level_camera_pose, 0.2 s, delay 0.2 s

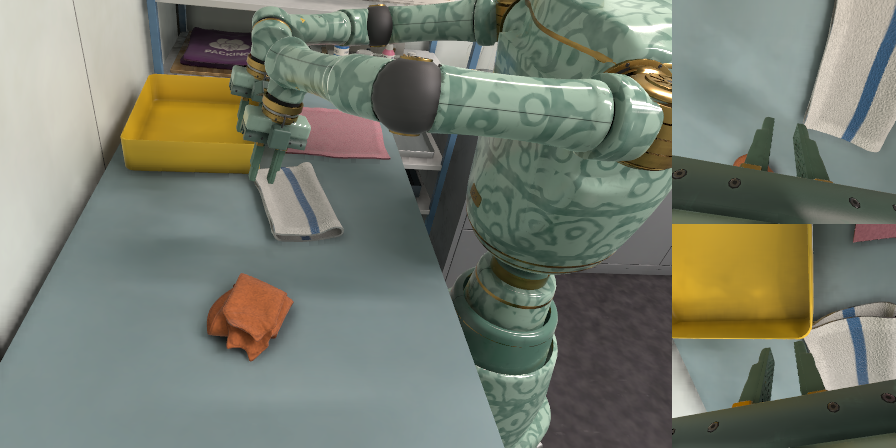R -137 509 1005, -21 97 -8, 94 22 24, 24. L -83 499 801, -21 97 -7, 94 23 25, 24. Base. Camera 1431, 6 60 80, 99 -11 0
R466627501479597492594522524024 L479625450479597493594523525024 B500500500

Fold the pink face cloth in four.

R465628501479598492595522524024 L479625450479597493594522525024 B527481426
